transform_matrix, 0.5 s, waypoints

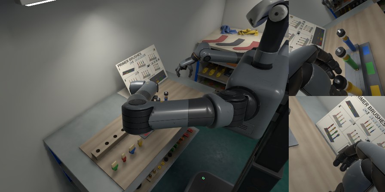R 475 -312 174, 1 0 -100, 94 35 0, 55, tips 16 10 124, 27 82 124, 6 82 124, -13 40 67. L 513 66 158, -1 1 -100, -30 96 2, 34, tips 17 -22 123, 26 -72 124, 6 -72 125, -13 -40 66. Camera 38 711 875, 48 -61 -63, -81 -58 -6
right matrix: -0.345 0.938 0.006 0.475 0.938 0.345 -0.003 -0.312 -0.004 0.004 -1.000 0.174; gripper: 0.055; thumb: 0.016 0.010 0.124; index: 0.027 0.082 0.124; middle: 0.006 0.082 0.124; ring: -0.013 0.040 0.067
left matrix: -0.955 -0.295 -0.010 0.513 -0.295 0.955 0.013 0.066 0.006 0.015 -1.000 0.158; gripper: 0.034; thumb: 0.017 -0.022 0.123; index: 0.026 -0.072 0.124; middle: 0.006 -0.072 0.125; ring: -0.013 -0.040 0.066

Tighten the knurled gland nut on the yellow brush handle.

right matrix: -0.346 0.938 0.005 0.476 0.938 0.346 -0.005 -0.311 -0.006 0.003 -1.000 0.174; thumb: 0.017 0.011 0.124; index: 0.026 0.082 0.124; middle: 0.006 0.083 0.124
left matrix: -0.485 -0.874 -0.013 0.512 -0.874 0.485 0.000 0.064 0.007 0.011 -1.000 0.158
